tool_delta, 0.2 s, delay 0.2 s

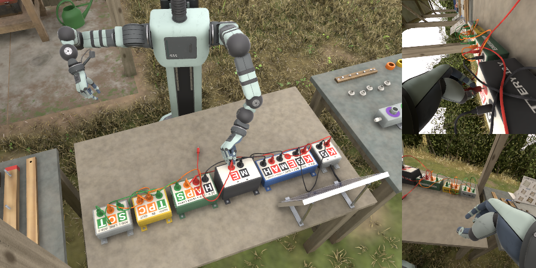R -449 984 916, 53 85 -3, -6 0 -100, 14, tips 13 21 104, 13 58 105, 5 36 62, -9 33 56. L 121 1099 647, 19 70 -69, 87 20 45, 0, tips 6 -32 103, 15 -46 105, 5 -38 52, -8 -37 47. Base. Camera 1238, 0 81 58, 100 0 0

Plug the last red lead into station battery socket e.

R501500500500500500501t500499500i500500500m500500500r500501500 L499502501500500500501t510480491i502521489m500500501r500500500 B500500500
